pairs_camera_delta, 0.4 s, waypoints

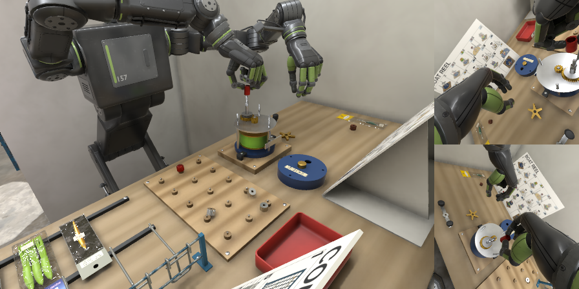R 82 -143 674, 6 87 49, 97 7 -25, 4, tips 18 33 106, 18 58 108, 6 45 65, -10 41 57, -22 41 52. L 234 -157 725, 7 86 50, -29 -46 84, 20, tips 15 -29 124, 24 -64 125, 6 -64 125, -10 -40 66, -21 -39 60. Base. Camera 408, -7 -87 -49

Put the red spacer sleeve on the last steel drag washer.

R: position x=+2 y=-6 z=+19 rotation rx=-0.1 ry=-0.5 rz=-0.2 grip=-4 thumb thumb_x=+0 thumb_y=+3 thumb_z=-2 index index_x=+1 index_y=-4 index_z=-2 middle middle_x=+0 middle_y=+0 middle_z=+0 ring ring_x=+0 ring_y=+0 ring_z=+0 little little_x=+0 little_y=+0 little_z=+0 | L: position x=+0 y=+0 z=+0 grip=+1 thumb thumb_x=-1 thumb_y=+0 thumb_z=+0 index index_x=+0 index_y=+0 index_z=+0 middle middle_x=+0 middle_y=+0 middle_z=+0 ring ring_x=+0 ring_y=+0 ring_z=-1 little little_x=+0 little_y=+0 little_z=+0 | base forward=+0 left=+0 turn_left=+0.0
